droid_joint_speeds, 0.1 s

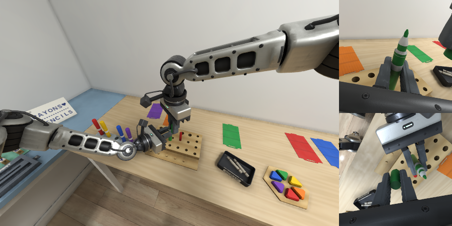R joints 112 9 -111 94 -68 73 -46, 407 15 206, 0 0 -100, 83 55 0, 18. L joints 74 43 -118 112 -58 -37 -50, 466 23 128, 66 -73 -15, -74 -67 0, 17. Torso joints 432. Base. Head 5 40. Camera 125 7 515, 76 6 -65, 8 -100 0

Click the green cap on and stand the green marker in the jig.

[-0.10, -0.25, 0.10, -0.83, 0.09, 0.30, -0.50, 1.00, 0.00, 0.00, 0.00, 0.00, 0.00, 0.00, 0.00, 1.00, -0.001, 0.000, 0.000, 0.00, 0.00, 0.00]
